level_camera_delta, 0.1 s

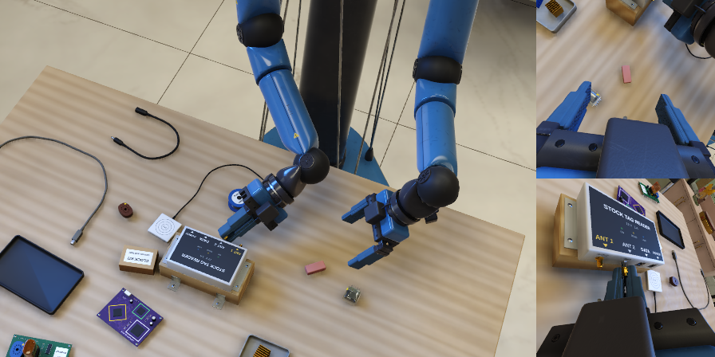R -7 1436 854, -75 47 -47, -62 -74 26, 8. L 243 1370 808, -57 82 -4, -6 1 100, 94. Base. Camera 1495, 4 82 57, 100 -5 0

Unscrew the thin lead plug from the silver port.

R501500503509500519498 L500500501500500500500 B500500500
